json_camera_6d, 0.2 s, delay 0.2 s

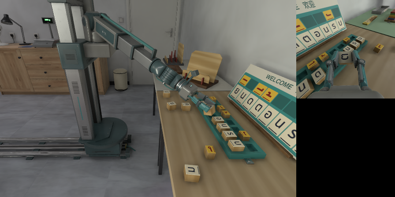R 257 31 651, 68 61 -40, -69 36 -63, 39. Base. Camera 421, 1 -89 -46
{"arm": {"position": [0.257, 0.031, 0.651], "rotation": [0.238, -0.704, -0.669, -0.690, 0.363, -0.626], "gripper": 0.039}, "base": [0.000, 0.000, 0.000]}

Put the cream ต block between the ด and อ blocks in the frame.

{"arm": {"position": [0.277, 0.022, 0.663], "rotation": [0.071, -0.735, -0.675, -0.867, 0.289, -0.405], "gripper": 0.000}, "base": [0.000, 0.000, 0.000]}
